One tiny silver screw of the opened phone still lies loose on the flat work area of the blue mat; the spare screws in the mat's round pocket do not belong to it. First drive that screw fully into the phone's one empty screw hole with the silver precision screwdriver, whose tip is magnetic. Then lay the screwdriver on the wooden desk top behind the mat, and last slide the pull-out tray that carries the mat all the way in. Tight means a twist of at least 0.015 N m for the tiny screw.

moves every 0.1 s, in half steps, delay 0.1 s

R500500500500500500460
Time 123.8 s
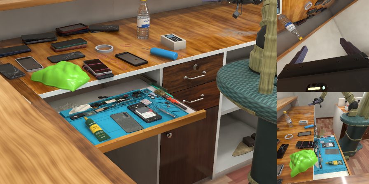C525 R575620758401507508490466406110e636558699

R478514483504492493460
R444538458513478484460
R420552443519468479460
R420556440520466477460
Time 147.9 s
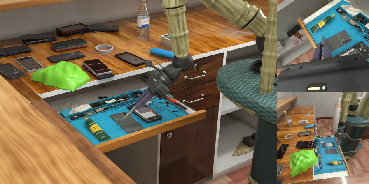C525 R502691633431571485479500598009e541571641

R505478511509482479500
R508486513512476482500
R511490512513472484500
R514492512514470485500
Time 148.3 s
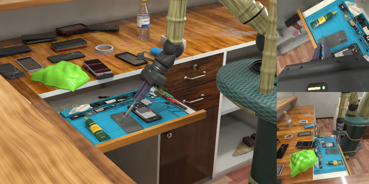C525 R503686635446582483465497594009e549561644

R516492513514468485500
R515492514514468485500
R516492515513468484500
R515492514513468484500
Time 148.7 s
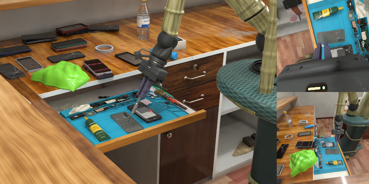C525 R506685638460590481444492582009e554558651

R513492516514468485500
R513492516513470487500e527522590
R513490516513470487500
R516490515514468485500
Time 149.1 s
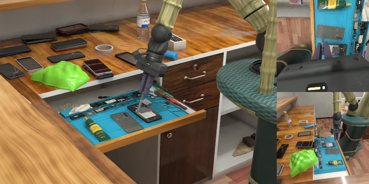C525 R509683641473595483427492568009e561560670

R515490517514468485500
R513492516514468485500
R513492516514470485500
R513492516514468485500
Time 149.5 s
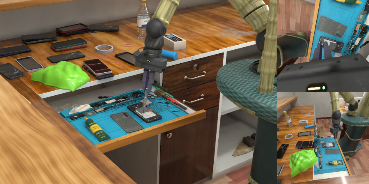C525 R512681645488599489411495545009e563564679

R516494515512468489500
R516498513510466492500
R517502511505464496500
R516506508504464498500
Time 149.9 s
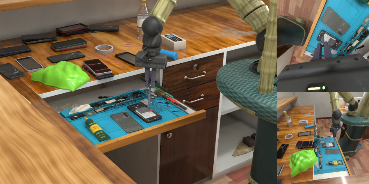C525 R516680649499600497402499521009e563565680

R516508508503464499500
R514508504503466499500
R511508505503470499500
R507506504502478501500
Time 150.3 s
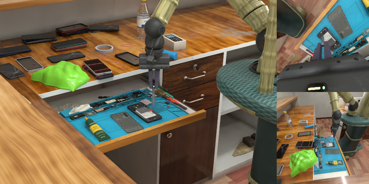C525 R519681650500600499400500494009e564566682

hold
R500500500500498500500
hold
hold
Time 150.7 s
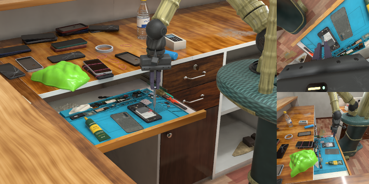C525 R520682651500600500401500484009e564567683

hold
hold
hold
R500502500
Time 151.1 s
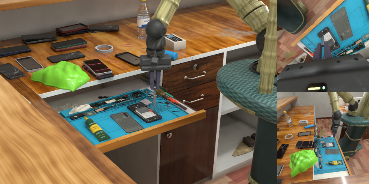C525 R520682651500600500401500484009e564567683

R500504500
R498506499
R500504500
R500502500
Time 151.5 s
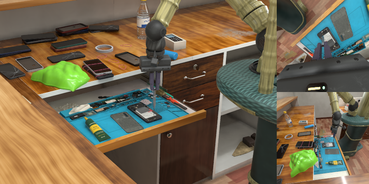C525 R519684651500600500401500484009e563568683

hold
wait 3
R500500500
R500502500
hold
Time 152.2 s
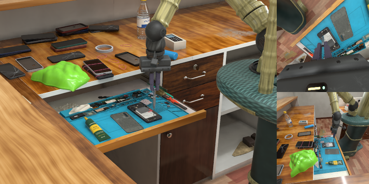C525 R519684651500600500401500484009e563568683

R500502500
R500502500
R500502500
hold
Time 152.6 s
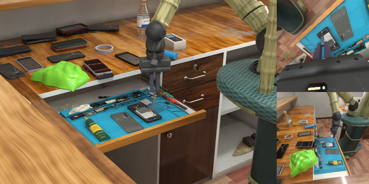C525 R519684651500600500401500484009e562568683

hold
hold
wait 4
R503502499
hold
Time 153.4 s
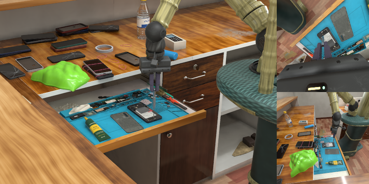C525 R519685651500600500401500484009e562568683

R500502500
hold
hold
R500498500
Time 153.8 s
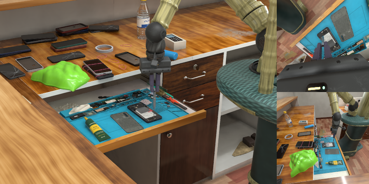C525 R519685651500600500401500484009e562569683

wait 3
R500500500e500506507
R500502500
R500504500
R500504500500508500500
